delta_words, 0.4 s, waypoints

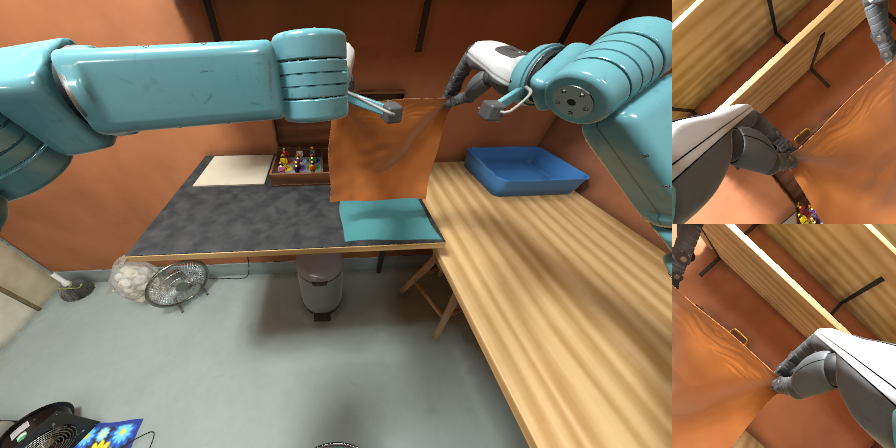R 217 115 472, -13 73 67, -15 -69 71, 0, tips 15 42 125, 21 52 126, 4 51 126. L 10 115 458, 6 73 68, -6 68 -73, 0, tips 15 -41 125, 23 -49 125, 4 -48 125. Base. Head -3 43. Camera 427, 0 68 73, 100 0 0

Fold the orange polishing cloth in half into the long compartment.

R down 2 away 2 tipaway 0t502517494i499488495m501493497 L down 2 away 2 tipaway 0t502481493i497513495m501505497 B574500500 E500499
